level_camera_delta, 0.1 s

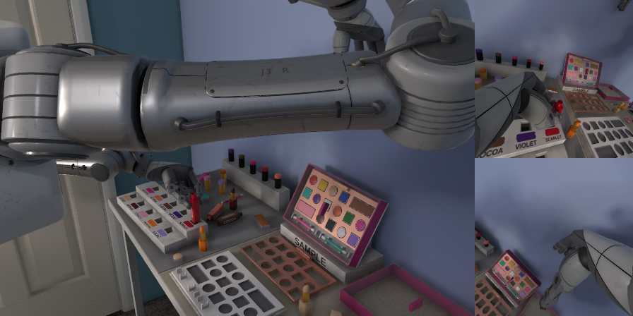R 214 191 807, 0 100 0, 71 0 71, 104, tips 9 -10 133, 25 112 135, 7 113 135, -11 113 131. L -126 518 939, 48 60 -64, -82 3 -58, 5, tips 16 -37 134, 17 -66 135, 7 -49 67, -11 -46 60. Camera 614, -1 39 92, 100 3 0

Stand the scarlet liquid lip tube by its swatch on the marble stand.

R500500500 L500512500500500500495t502479492i503521492m500500501r500501501
